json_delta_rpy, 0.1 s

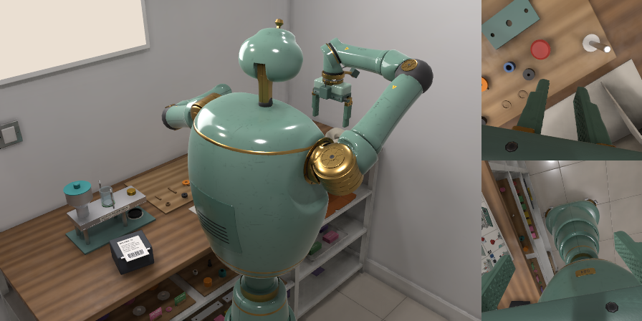R 346 26 477, 0 0 -100, 0 -100 0, 110. L 383 611 192, 7 7 -100, 71 -71 0, 29. Base. Camera -807 -840 1113, 58 66 -48, 74 -67 -3

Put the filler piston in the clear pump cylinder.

{"right": {"position": {"x": 0.3, "y": 0.0, "z": -0.1}}, "left": {"position": {"x": 16.9, "y": -0.7, "z": -10.2}, "rotation": {"roll": 0.0, "pitch": 0.2, "yaw": -1.1}}}
